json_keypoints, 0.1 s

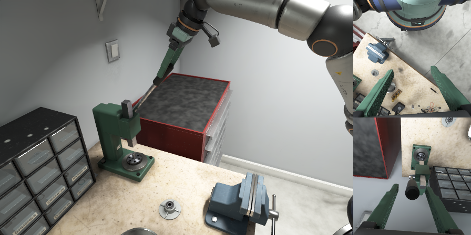R 458 -613 427, 33 -34 -88, 71 70 -1, 58. L 281 -44 540, 0 0 -100, 0 100 0, 80. Camera 661 -29 643, -32 -78 -53, -93 38 0
{"right": {"points": [418.6, -572.5, 532.5, 430.1, -640.7, 427.0, 485.2, -585.9, 426.3]}, "left": {"points": [280.9, -43.1, 660.0, 281.2, 6.4, 539.9, 281.3, -93.6, 540.2]}}

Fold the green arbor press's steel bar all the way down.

{"right": {"points": [428.5, -583.7, 506.4, 444.5, -647.6, 400.8, 491.6, -600.9, 400.5]}, "left": {"points": [280.9, -43.1, 660.1, 281.2, 6.5, 539.9, 281.3, -93.5, 540.2]}}
